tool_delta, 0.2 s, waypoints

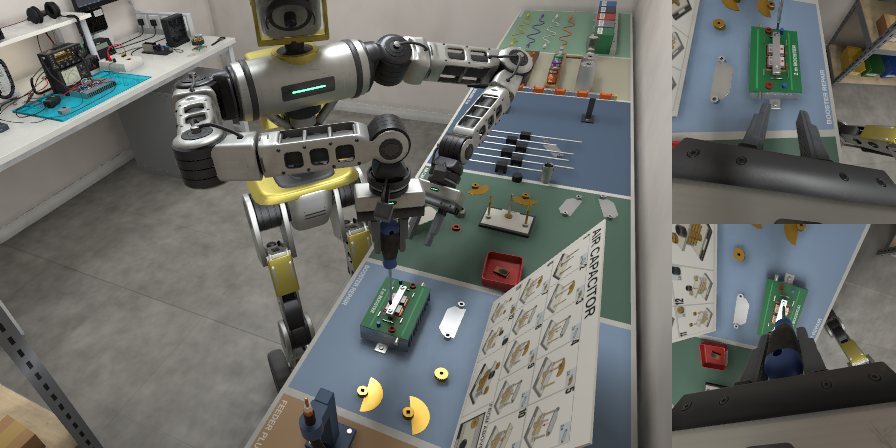R 55 545 650, 0 100 0, -100 0 -5, 33. L 133 660 805, -43 71 -56, -79 0 61, 34. Base. Camera 772, -4 60 80, 100 7 0

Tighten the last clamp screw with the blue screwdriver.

R503502503500500446490 L501500501 B500500500
